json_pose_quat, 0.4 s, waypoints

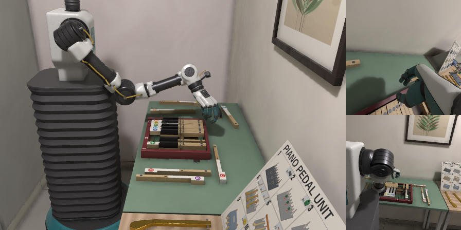R 600 -243 94, 6 0 -100, 62 -78 4, 26, tips 15 26 125, 24 67 126, 6 67 126, -10 41 66, -21 39 60. Base. Camera 328 -1432 665, 8 91 -42, 100 -8 2
{"arm": {"position": [0.600, -0.243, 0.094], "rotation": [0.010, 0.944, 0.328, 0.030], "gripper": 0.026, "thumb": [0.015, 0.026, 0.125], "index": [0.024, 0.067, 0.126], "middle": [0.006, 0.067, 0.126], "ring": [-0.010, 0.041, 0.066], "little": [-0.021, 0.039, 0.060]}, "base": [0.000, 0.000, 0.000]}

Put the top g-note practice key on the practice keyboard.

{"arm": {"position": [0.655, -0.185, 0.093], "rotation": [0.011, 0.849, 0.527, 0.020], "little": [-0.022, 0.039, 0.060]}}
